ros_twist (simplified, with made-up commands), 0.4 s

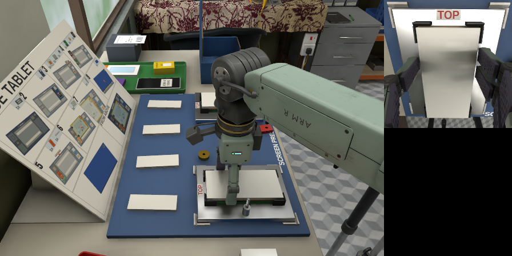R 620 -110 876, 0 0 -100, -27 -96 0, 77. Camera 792 234 1333, -20 -74 -64, -96 27 -1

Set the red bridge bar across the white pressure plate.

twist: {linear: {x: 0.000, y: 0.000, z: 0.067}, angular: {x: 0.00, y: 0.00, z: 0.00}}
gripper: {position: 0.088}
